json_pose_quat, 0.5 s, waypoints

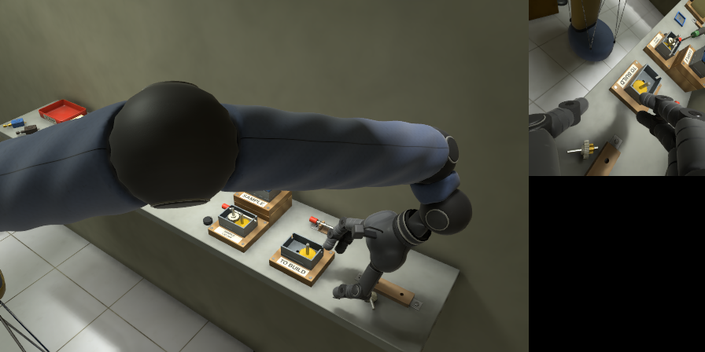R 560 -764 80, -8 61 -78, 78 53 34, 74, tips 0 -55 177, 15 42 179, -15 42 178. Base. Camera 0 -1021 758, 63 49 -60, 59 -81 -4
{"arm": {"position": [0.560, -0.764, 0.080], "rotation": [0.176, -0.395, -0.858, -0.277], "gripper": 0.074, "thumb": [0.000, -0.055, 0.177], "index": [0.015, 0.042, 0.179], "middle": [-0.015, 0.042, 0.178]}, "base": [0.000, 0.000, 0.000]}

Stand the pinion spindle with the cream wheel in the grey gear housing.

{"arm": {"position": [0.550, -0.793, 0.073], "rotation": [0.168, -0.526, -0.742, -0.381], "gripper": 0.031, "thumb": [0.000, -0.033, 0.177], "index": [0.015, 0.019, 0.179], "middle": [-0.015, 0.018, 0.178]}, "base": [0.000, 0.000, 0.001]}
